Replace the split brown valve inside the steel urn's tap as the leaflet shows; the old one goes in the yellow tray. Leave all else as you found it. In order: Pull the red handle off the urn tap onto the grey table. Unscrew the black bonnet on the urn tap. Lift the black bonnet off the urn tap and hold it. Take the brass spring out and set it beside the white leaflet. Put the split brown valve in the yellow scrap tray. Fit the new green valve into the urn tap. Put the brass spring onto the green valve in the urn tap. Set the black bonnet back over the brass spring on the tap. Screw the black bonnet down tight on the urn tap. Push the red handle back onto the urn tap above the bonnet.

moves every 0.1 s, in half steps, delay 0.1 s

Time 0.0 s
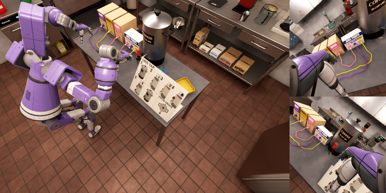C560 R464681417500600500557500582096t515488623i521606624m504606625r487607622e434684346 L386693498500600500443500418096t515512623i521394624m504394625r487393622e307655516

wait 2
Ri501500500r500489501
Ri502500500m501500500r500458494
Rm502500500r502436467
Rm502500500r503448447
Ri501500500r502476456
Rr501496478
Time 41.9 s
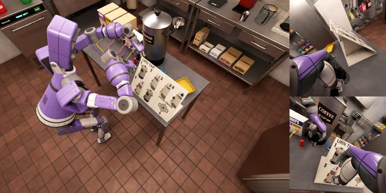C560 R471698414500600500591500541038t515520624i524573625m507573625r490541566e476670336 L488717471499600501416499554036t516480624i524428625m506429625r490460561e399685494

L498498501499398498500
L498498501499396498500r500499497e499478498
L500496500498390501500
L500496500498380501500
L500496500500378500500r499499499
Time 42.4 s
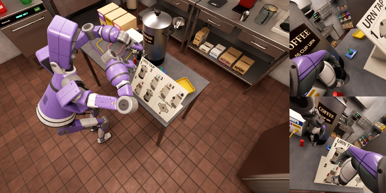C560 R472698414500600500591500541038t515520624i524573625m507573625r490541566e476671336 L488717471499600499407499463036t515480624i524429625m506429625r490459557e396678496

Re500500500 L500496500502374499500e567470419
L500494500502376499500
L499494498502380499500r500499499
L499496498500392500500
L499500498501412502500
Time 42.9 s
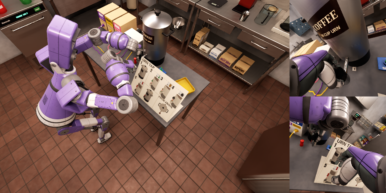C560 R471698414500600500591500541038t515520624i524573625m507573625r490541566e476670336 L488716471501600500491500400036t514480624i524429625m506429625r489458556e413674475

L499502498501446502500
hold
L498502499500498500500
hold
L500500500
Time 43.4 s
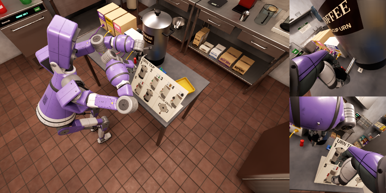C560 R471698414500600500591500541038t515520624i524573625m507573625r490541566e476670336 L487716471500600500523500403036t514480624i524429625m506429625r490457556e420676460

hold
Rt500497500i499504501m499497499
Rt500488502i497514502m499484489
Rt500477501i495525501m499473471
Rt500472499i494527498m500476460
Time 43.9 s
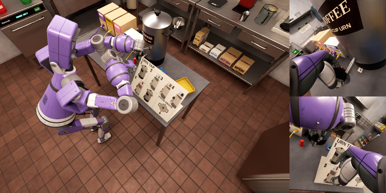C560 R471698414500600500591500541045t515513626i522582627m506563619r490541566e476670336 L488716471500600500523500403036t514480624i524429625m506429625r490457556e420676460

Rt500479497i494518496m501486465
hold
Rm500498492
Rm500500495
Rt501502501i500498501m500500496 L500498500
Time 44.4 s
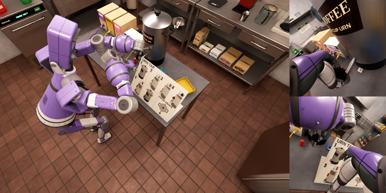C560 R472698414500600500591500541070t515488623i515603625m506543578r490541566e476670336 L488716471500600500523500403036t514480624i524429625m506429625r490457556e420676460

Rt501508501i500492500 L500480500
Rt501511501i500488500m500500499 L499460498
Rt500513501i500489500 L499442498
Ri500489500 L500432500500502500500
Ri500487500 L501438502500524500500e484456515
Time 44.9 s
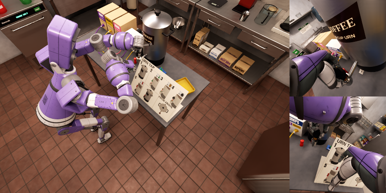C560 R471698414500600500591500541051t515501626i515590625m506543575r490541566e476670336 L488707471500600500523500403036t514480624i524429625m506429625r490457556e420672458

Rt500503498i500488500 L499444504502550499500e466450560
Rt500507499i500488500 L492448515500568500500e448446589
Rt500510500i500488500 L486448521500578500500e438456598
Rt500511500i500495500 L480452529498582501500e430470601
R501500502t500511500i500495500 L477458536498582501500e427484595
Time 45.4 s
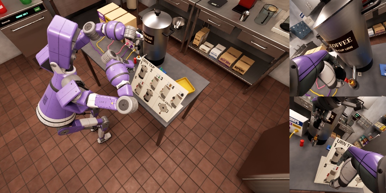C560 R471698414500600500591500541031t515511625i515571625m506543575r490541566e476671336 L486693474500600501471501404036t514480624i524429625m506429625r490457556e410660472

R498498521t500510500 L474468545498582501500e423498592
R495496545500498500500i500499500 L473478550500582500500e426522587
R492494578500494500500t500503499i500494499m500500499r500500499 L472486552500580500500e431530575
R493494602500492500500t500501500i500499500m500501500r500499500 L471492555500582500500
R502500618500492500500t500501500 L471496555498582501500
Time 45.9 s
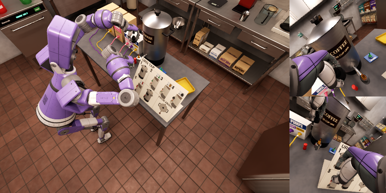C560 R470697426500600500590500544018t515522624i516567625m506543574r490541566e478669345 L479686486500600501414500449036t514480624i524429625m506429625r490457556e392661495

R517508624500492500500t500506499i500496499m500500499r500500499 L471500555498582501500
R535518623502494499500t500501500i500501500m500499500r500501500e495502595 L471504550500576500500
R551526614502496499500t500502500i500498500m500499500e492508584 L474504545502568499500
R560530603501496498500t500506499i500495499m500500499r500500499e490512572 L475504543500554500500
R561532592t500501500i499500500m500501500r500500501 L477506540500540500500t503477495m500511497
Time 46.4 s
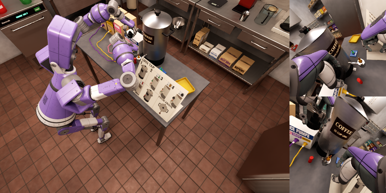C560 R478701457499600499588501548015t515525624i516566625m506543574r490541566e478668372 L472686499501600500401500514036t514480624i524429625m506429625r490457556e382670505

R550524568i499503500 L487504525500522500500
R535518546r500500501 L495502510
R522508523m500500501
hold
hold
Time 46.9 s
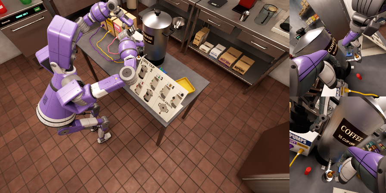C560 R488706471500600499587501549015t515526624i515567625m506544574r490541566e475672385 L469687504501600500404501527036t515480625i524429625m506429625r490457556e381672505

hold
R500520500
R500540500t500502500i500498500
R500548500t500504500i500496500 Lt501477494m500510497
R500542500t500504500
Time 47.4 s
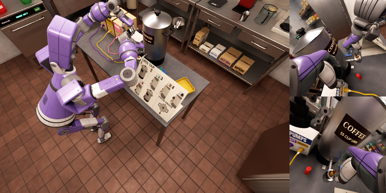C560 R488711471500600500587500549014t515527624i515567625m506544575r490540566e476674384 L469687504500600500404500527036t515480624i524429625m506429625r490457556e381672505

R498526501t499504500i500496500
Rt500503500i501496500
Rt500503500i501496500
Rt500503500i500496500
Rt500504500i500496500
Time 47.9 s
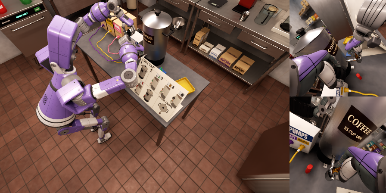C560 R488716471500600500587500549005t515532624i516561625m506544574r490540566e476677384 L469687504500600500404500527036t515480624i524429625m506429626r490457556e381672505

Rt500501500i500497500
R500496500t500503499i500496499m500500499r500500499
R500480500t501505498i501495498m500500497r500500497
R500462500t501507498i501494498e496474499 Le500498500
R500446500m500500497r500500497
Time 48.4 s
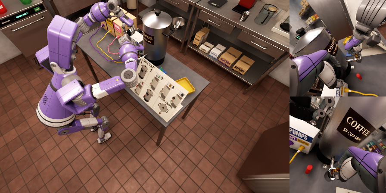C560 R488713471500600500587500549004t515533624i516559625m506544573r490541564e476676384 L469687504500600500404500527036t515480624i524429625m506429626r490457556e381672505

R499442496500502500500m500500497r500500497
R493454483501504502500m500500497
R486476467500506500500m500500497r500500497
R479512450500510500500
R474548441500516500500m500500497r500501498
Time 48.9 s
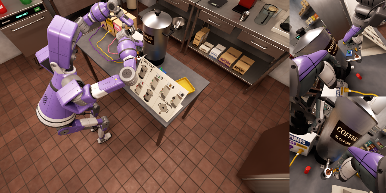C560 R486703466500600500589500546003t515533624i516559625m506544568r490541560e476670382 L469687504500600500404500527036t515480624i524429625m506429626r490457556e381671505

R479584446500520500500e515532466
R487604458500522500500e511542476 Le502500499
R498616471498522501500e509552489
R504620480498522501500e506556498
R512608490500514500500
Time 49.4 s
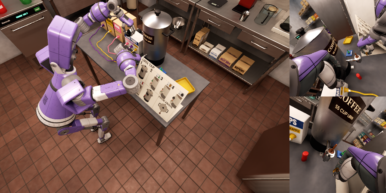C560 R482727455500600500596500529003t515533624i516559625m506544566r490542559e479679375 L469687503500600500404501527036t515480624i524429625m506429626r490457556e381672505

R513596496
R515574500
R511548501
R504526501
R501508502500500500500
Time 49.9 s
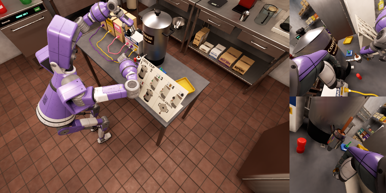C560 R485747454500600500597500525003t515533624i516559625m506544566r490542559e479691374 L469687504500600500404500527036t515480624i524429625m506429626r490457556e381671505

hold
hold
R502512499
R501522498
R501528498 Lt500478494
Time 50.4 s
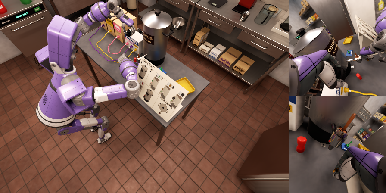C560 R485749454500600500597500525003t515533624i516559625m506544566r490542559e479692375 L469687504500600500404500527036t515480624i524429625m506429626r490457556e381671505

R500522500t500504499i501495499e499504504
R500514500t500501500i500498500
R500506500t500499500i500501500
Rt500499500
Rt500498500i499502500
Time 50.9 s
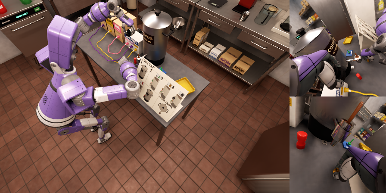C560 R485753454500600500597500525005t515532624i516560626m506544566r490542559e479694375 L469687504500600500404500527036t513480624i524430625m506429626r490457556e381671505

Rt500498500i499503500 Lt503478495
Rt500494500i499507500m500500501r500500501
Rt501496500m500501503r500499504
Ri500505500m500501504r500499505
Rt500499500m500501504r500499505
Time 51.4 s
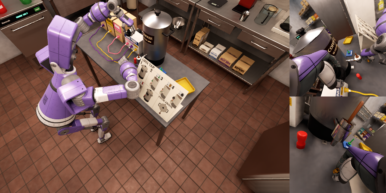C560 R485753454500600500597500525014t515527624i515566626m507544568r490541561e479694375 L469687504500600500404500527036t514480624i524430625m506429626r490457556e381671505

R500496500t500501500i500499500m500499506r500500504
R500478500t500506499i500494499m500499503r500500501
R500456500t500502500i500497500m500499503r500500501
R503432503500494500500t500503499i500497499
R507412508500488500500t500504499i501496499m500500498r500500498
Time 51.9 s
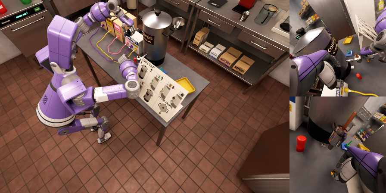C560 R485747454500600500597500525009t515530624i515564625m507544573r490540565e479692374 L469687504500600500404500527036t514480624i524430625m506429626r490457556e381671505

R515396514500484500500t500499500i500501500m500500501r500500501e501446496
R519388521501482502500i500502501r500500501e498436499
R522382531501482502500
R519390536500482500500t500499501
R509412543500484500500
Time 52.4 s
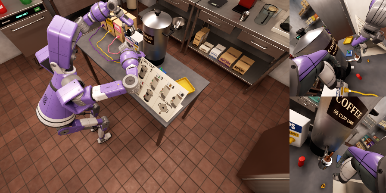C560 R490718460499600500592500539010t515529624i516565626m507543575r490540566e479678374 L469687503500600500404500527036t514480624i524430625m506429626r490457556e381671505

R498430549500486500500
R486460544500490500500
R482480537499492498500
R488492522
hold
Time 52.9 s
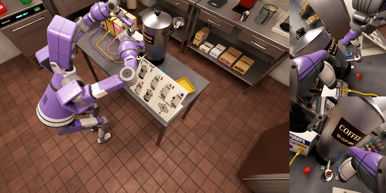C560 R488705470500600500587500549010t515529625i516565626m507544575r490540566e476671384 L469687504500600500404500527036t514480624i524430625m506429626r490457556e381671505

hold
hold
R500516500
R500528500t500503500i500496500
R500534500t500506500i500494500e504512493
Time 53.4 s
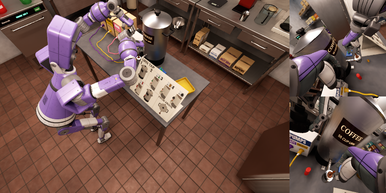C560 R488707471500600500587500549010t515530625i516565626m507544575r490540566e475672384 L469687504500600500404500527036t514480624i524430625m506429626r490457556e381671505

R499528498i500494500e504510493
R499518498t500505500i501494500e503508495 Lt503477495
Rt500505500i501494500e501504498
Rt500505500i501494500
Rt500505500i501494500
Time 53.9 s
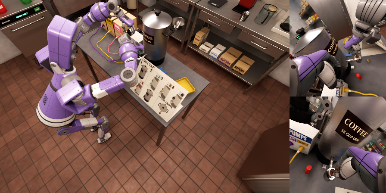C560 R488712470500600500587500549000t515537625i516557626m507544575r490540566e476674384 L469687504500600500404500527036t515480624i524429625m506429626r490457556e381671505

Rt500504498i501494498m500500499r500500499
Rt501506497i501493497m500500497r500500497
R498496501i501495497 L499496498t502482496i498510498m500509497
R498474501i500497498m500500497r500500497 L492478494t502484497i498509498m500508498
R499446498m500500497r500500497 L483456486
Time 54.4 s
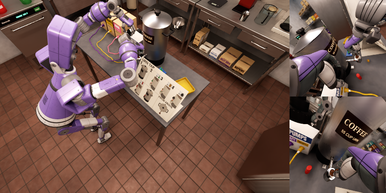C560 R488712471500600500587500549000t515536624i517554626m507544572r490540563e476674384 L469687503500600500404500527036t515480624i524429625m506429626r490457556e381671505

R499420484e494458487 L471430480t501484497
R499408463i501494498m500500497r500501497e497454470 L463412474
R502400439e500452452 L460402470
R503404422501500502500m500500497 L464408471
R508408408 L472428477
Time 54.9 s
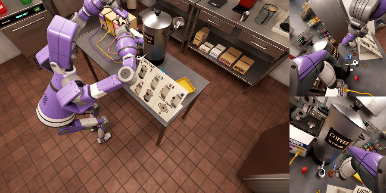C560 R488689461500600500587500549000t515537624i516555626m507544568r490541559e475664379 L460666497501600500404501527036t515481624i523429625m506429626r490457556e378662504

R512420400 L481452485501500502500
R518428392 L489474493
R519436392e495482416
R520442394
R519452404
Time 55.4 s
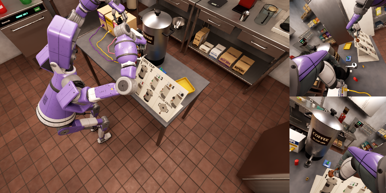C560 R491669434500600501587500549000t515537624i516555626m507544566r490541559e475658358 L457657495500600500404500527036t515481624i523429625m506429626r490457556e378656501

R515466426 Lt500483497m500507498
R512476448
R506488473
hold
hold
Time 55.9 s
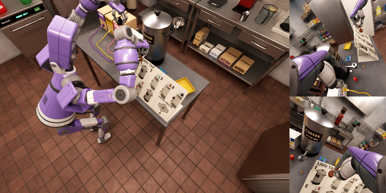C560 R494662419499600501587500549000t515537624i516555626m507544566r490541559e474658345 L457657495500600500404500527036t515481625i523429625m506429626r490457556e378656501

hold
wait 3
B500498501
B500495501
B500493501
B500491502
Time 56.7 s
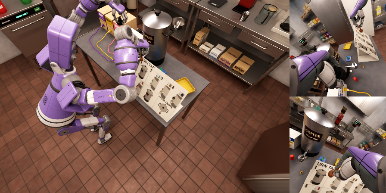C560 R495662419500600500587500549000t515537624i516555626m507544566r490541559e475658345 L457657494500600500404500527036t515481625i523429625m506429626r490457556e379656501

B500489502
B500487503
Lt500483496i499509498 B500486503
B501484503
R500500500 B501482503
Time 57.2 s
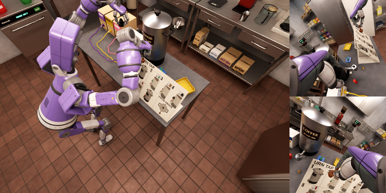C560 R498662415499600500587500550000t515537624i516555626m507544566r490541559e478658341 L460657490500600500403500526036t514481625i523429625m506429626r490457556e381656496

B501480504
B500478505
B500477505
B500475505
B501474505
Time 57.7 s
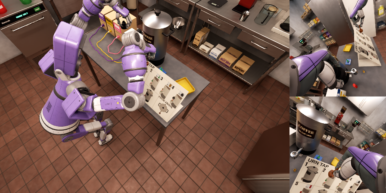C560 R504662409499600500586500551000t515537624i516555626m507544566r490541559e486658335 L465657483500600500403500524036t514481624i524429625m506429626r490457556e386656488

B501472506
B501470506
B500469507
B500467507
B501467507
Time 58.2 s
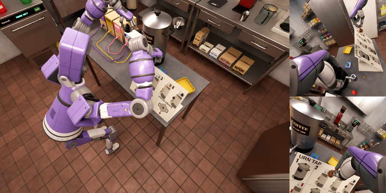C560 R513662400499600500585500553000t515537624i516555626m507544566r490541559e496658326 L472657474500600500403500522036t514481624i524429625m506429626r490457556e393656476

B501466507
B501465507
B501464507
Lt502484497m500508497 B501463508
B501462508
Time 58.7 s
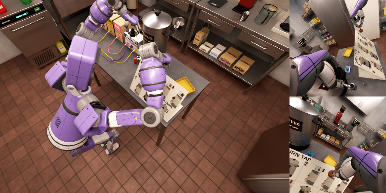C560 R524662390499600500583500555000t515537624i516555626m507544566r490541559e509658315 L481657462500600500402500520036t514481624i524429625m506429626r490457556e402656463

B501460508
B501459508
B501458509
B501459508
B501459508
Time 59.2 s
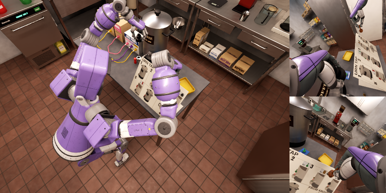C560 R537662378499600500582500558000t515537624i516555626m507544566r490541559e524658303 L492657449500600500401500517036t514481624i524429625m506429625r490457556e413656448

B501459508
B501457509
B501457509
B501458509
B501458509
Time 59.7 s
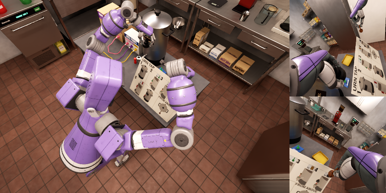C560 R551662366499600500580500560000t515537624i516555626m507544566r490541559e540658291 L503657436500600500401500514036t514481624i524429625m506429625r490457556e425656432

B501459509
B501459508
B501459508
B501459508
B501459509
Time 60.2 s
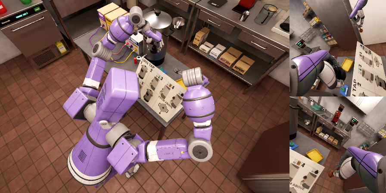C560 R565662355499600500578500563000t515537624i516555626m507544566r490541559e557658279 L515657423500600500401500511036t514481624i524429625m506429625r490457556e437656417

B501460508
B501461508
B501461508
B500462508
B500464507
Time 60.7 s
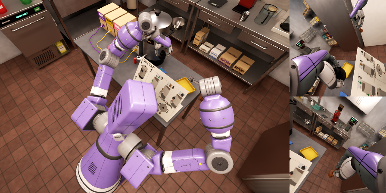C560 R578662345499600500576500565000t515537624i516555626m507544566r490541559e573658269 L527657411500600500400500508036t514481624i524429625m506429625r490457556e449656403

B501465507
B501466507
B501467507
B501468507
B501469507
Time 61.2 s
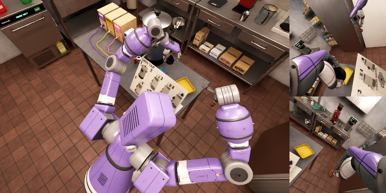C560 R591662336499600500574500567000t515537624i516555626m507544566r490541559e587658260 L538657401500600500400500505036t514481624i524429625m506429625r490457556e460656390

B500471506
B500472506
B501474505
B501475505
B500476505
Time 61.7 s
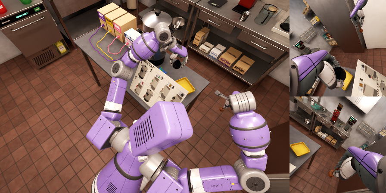C560 R601662329499600500573500569000t515537624i516555626m507544566r490541559e599658253 L546657393500600500400500503036t514481624i524429625m506429625r490457556e469656381

B500479504
B500480504
B501483503
B501484503
B500486503
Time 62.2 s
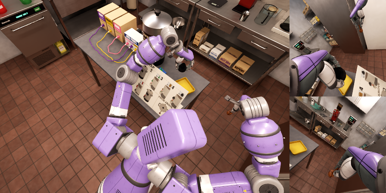C560 R609662324499600500572500570000t515537624i516555626m507544566r490541559e608658248 L553657387500600500400500501036t514481624i524429625m506429625r490457556e476656374

B500488503
B500490502
B500492502
B500494501
B500496501
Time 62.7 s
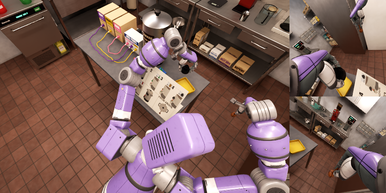C560 R613662322499600500571500570000t515537624i516555626m507544566r490541559e613658245 L557657384500600500400500500036t514481624i524429625m506429625r490457556e479656370

hold
B500498502
B500497506
B500494513
B500490520
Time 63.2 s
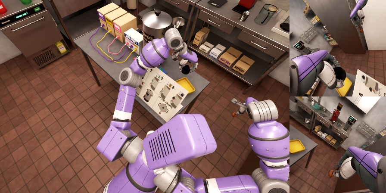C560 R613662322499600500570500571000t515537624i516555626m507544566r490541559e614658245 L557657384500600500400500499036t514481624i524429625m506429625r490457556e480656369

B500486526
B500483533
B500481539
B500478546
B501475551
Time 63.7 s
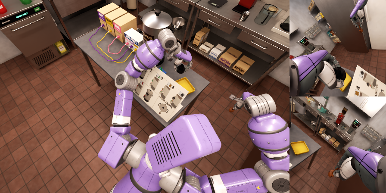C560 R612662330499600500563500578000t515537624i516555626m507544566r490541559e620658254 L549657385500600500401500489036t514481624i524429625m506429625r490457556e474656362

B501471558
B501470560
B501468566
B501466570
B501463575
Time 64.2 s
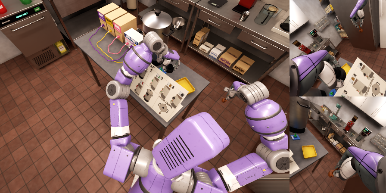C560 R606662345499600500545500589000t515537624i516555626m507544566r490541559e630658272 L533657386500600500405500469036t514481624i524429625m506429625r490457556e464656348

B502462576
B502461579
B502461581
B502461581
B502460581
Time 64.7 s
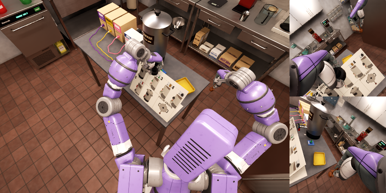C560 R592662363499600500518500598000t515537624i516555626m507544566r490541559e636657300 L510657382500600500418500443036t514481624i524429625m506429625r490457556e455656326

B502460581
B502460582
B502460582
Rt500505499i501493498 B501461578
B501462577
